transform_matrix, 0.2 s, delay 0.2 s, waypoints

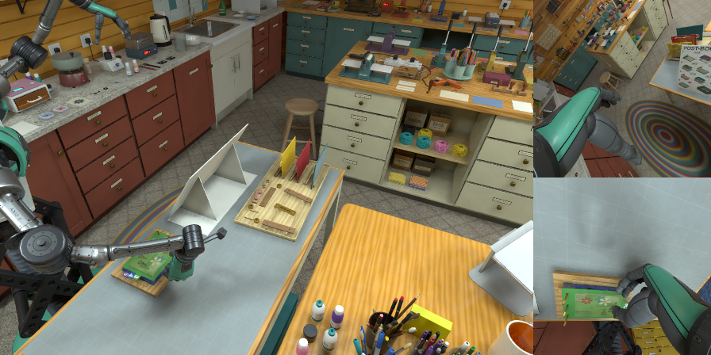R 348 -500 120, -15 88 -46, -16 -48 -86, 22, tips 15 28 124, 24 65 125, 6 66 125, -10 40 66, -21 39 59. L 505 226 584, 0 0 -100, -100 0 0, 96, tips 15 12 123, 21 -106 124, 4 -106 125, -13 -107 122, -28 -104 102. Base. Camera 167 -1215 977, 47 63 -61, 81 -59 1
right matrix: 0.977 -0.156 -0.147 0.348 0.056 -0.477 0.877 -0.500 -0.208 -0.865 -0.457 0.120; gripper: 0.022; thumb: 0.015 0.028 0.124; index: 0.024 0.065 0.125; middle: 0.006 0.066 0.125; ring: -0.010 0.040 0.066; little: -0.021 0.039 0.059
left matrix: 0.002 -1.000 -0.001 0.505 -1.000 -0.002 0.004 0.226 -0.004 0.001 -1.000 0.584; gripper: 0.096; thumb: 0.015 0.012 0.123; index: 0.021 -0.106 0.124; middle: 0.004 -0.106 0.125; ring: -0.013 -0.107 0.122; little: -0.028 -0.104 0.102
base: 0.000 0.000 0.000

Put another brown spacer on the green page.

right matrix: 0.976 -0.157 -0.148 0.348 0.056 -0.477 0.877 -0.501 -0.208 -0.865 -0.457 0.120; little: -0.021 0.039 0.060
left matrix: 0.000 -1.000 0.000 0.505 -1.000 0.000 -0.001 0.224 0.001 0.000 -1.000 0.585
base: 0.062 0.007 0.049
